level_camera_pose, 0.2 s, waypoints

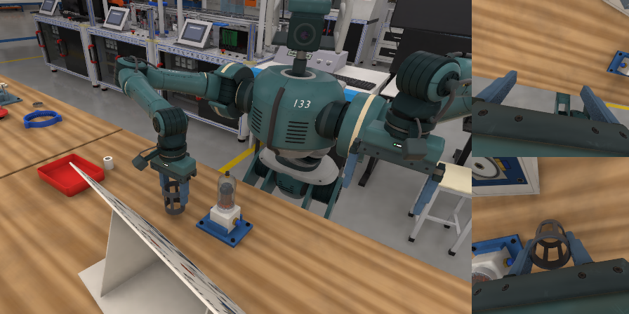R -130 497 612, 0 100 -1, -83 1 55, 53. L 278 316 423, 0 100 0, -83 0 56, 110. Base. Camera 560, 3 52 85, 100 -6 0
R468624403500600499417501555053 L569579356500600500417500556110 B500500500

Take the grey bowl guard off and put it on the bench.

R468628403500600499417501555043
